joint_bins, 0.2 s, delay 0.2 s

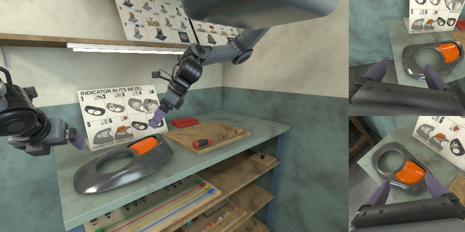R joints 56 25 -98 120 -42 -60 -80, 335 56 1035, 43 40 -81, 76 -64 9, 94. L joints 13 92 -86 124 30 -12 -120, 319 365 1019, 70 -29 -65, -37 -93 1, 94. Torso joints 620. Base. Camera -224 364 1217, 79 -55 -26, -58 -82 -2

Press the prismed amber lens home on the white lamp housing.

165 100 74 139 183 94 163 254 128 128 128 128 128 128 128 254 128 128 128 128
